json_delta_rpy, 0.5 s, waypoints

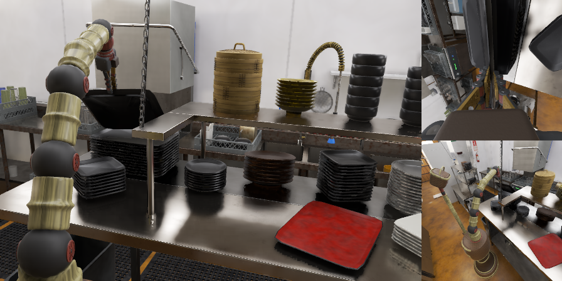R 791 102 414, 50 10 -86, -87 12 -48, 7. Camera -683 -453 643, 96 7 -28, 9 -100 4

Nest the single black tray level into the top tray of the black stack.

{"arm": {"position": {"x": 41.1, "y": -25.4, "z": -10.1}, "rotation": {"roll": 3.4, "pitch": -2.6, "yaw": -0.3}, "grip": 0.00}}
